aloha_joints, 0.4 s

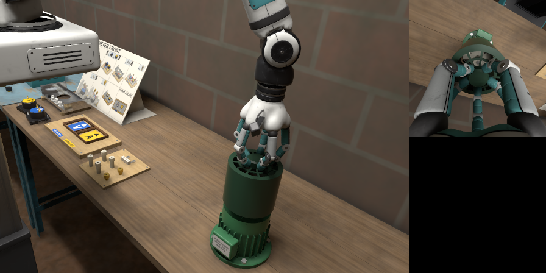R joints 50 42 108 0 30 -108, 385 -382 1052, -1 0 -100, 53 85 0, 36, tips 0 -25 145, 25 -8 145, 16 22 146, -16 21 146, -24 -8 145. Torso joints 932. Base. Camera -165 -714 1437, 65 59 -48, 70 -71 9
[0.866, 0.734, 1.884, -0.004, 0.527, -1.881, 0.23, 0.000, -0.025, 0.145, 0.025, -0.008, 0.145, 0.016, 0.022, 0.146, -0.016, 0.021, 0.146, -0.024, -0.008, 0.145, 0.932, 0.000, 0.000, 0.000]

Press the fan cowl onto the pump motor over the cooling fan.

[0.866, 0.814, 1.861, -0.005, 0.468, -1.879, 0.14, 0.000, -0.003, 0.133, -0.004, 0.004, 0.126, -0.002, -0.007, 0.125, 0.003, -0.006, 0.126, 0.005, 0.004, 0.126, 0.932, 0.000, 0.000, 0.000]
